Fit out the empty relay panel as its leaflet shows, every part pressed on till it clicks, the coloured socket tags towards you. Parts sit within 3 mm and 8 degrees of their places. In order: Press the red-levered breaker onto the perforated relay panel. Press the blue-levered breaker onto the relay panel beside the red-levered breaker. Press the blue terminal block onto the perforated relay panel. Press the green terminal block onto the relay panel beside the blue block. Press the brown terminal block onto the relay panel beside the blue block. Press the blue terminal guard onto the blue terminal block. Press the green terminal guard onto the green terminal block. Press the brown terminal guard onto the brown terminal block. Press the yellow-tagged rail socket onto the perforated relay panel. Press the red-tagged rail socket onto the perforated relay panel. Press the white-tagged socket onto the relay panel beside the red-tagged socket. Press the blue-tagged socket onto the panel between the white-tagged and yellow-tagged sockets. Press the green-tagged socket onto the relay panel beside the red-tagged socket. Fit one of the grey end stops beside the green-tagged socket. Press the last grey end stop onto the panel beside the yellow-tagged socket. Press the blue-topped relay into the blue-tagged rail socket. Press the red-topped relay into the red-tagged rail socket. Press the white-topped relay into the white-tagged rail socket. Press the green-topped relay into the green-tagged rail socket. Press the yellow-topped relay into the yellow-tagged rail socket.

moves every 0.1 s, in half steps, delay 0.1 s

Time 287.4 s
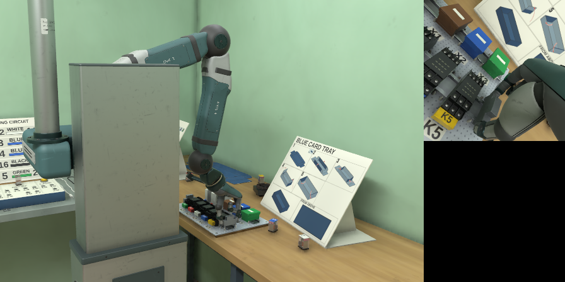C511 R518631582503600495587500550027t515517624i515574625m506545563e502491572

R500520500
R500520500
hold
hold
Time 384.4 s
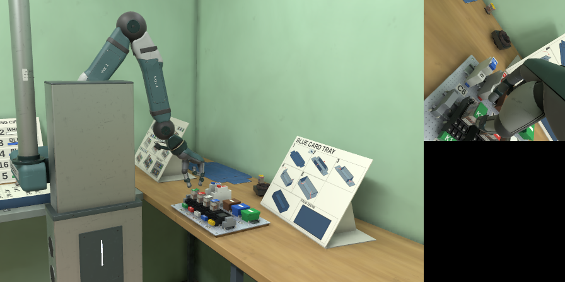C511 R487613633509598485586500552018t517524625i516569626m507545563e433477615

R455474610504474501500
R444488618506472503500m499500506
R439496621507474504500m499500505
R439500621511480505500m500500505
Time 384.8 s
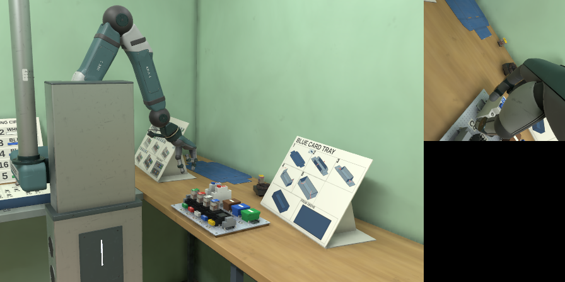C511 R479606654511599490575499566019t516523625i516570626m507543569e423473619

R440502623514486508500m500500502
R441502624517492511500m500500502
R441500624519498515500
R441502624522504518500
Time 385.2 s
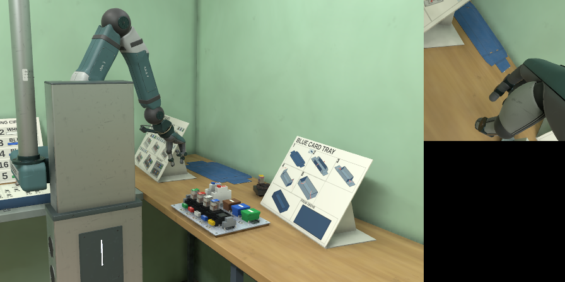C511 R467606679506600500567496574019t516522625i516570626m506543573e420475628

R443502623523508519500
R441502621523510522500
R439502619523512525500
R434506614522514526500
